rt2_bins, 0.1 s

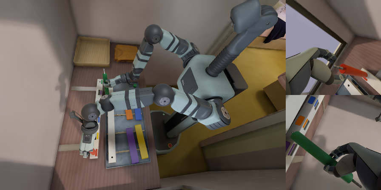R 589 -154 959, 73 -45 -52, 61 77 19, 22, tips 13 22 104, 19 57 105, 4 57 105, -9 36 47. L 659 265 1043, -1 0 -100, -19 -98 0, 45, tips 13 -10 104, 20 -68 105, 5 -68 105, -8 -33 55. Base. Camera 546 391 1727, -22 -49 -84, -98 11 19

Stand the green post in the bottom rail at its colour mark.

0 133 111 132 114 123 134 232 128 128 128 128 128 128 128 128 128 128 128 128 128 128 120 126 127 130 111 128 128 128 128 128 128 128 128 128 128 128 128 128 128 128
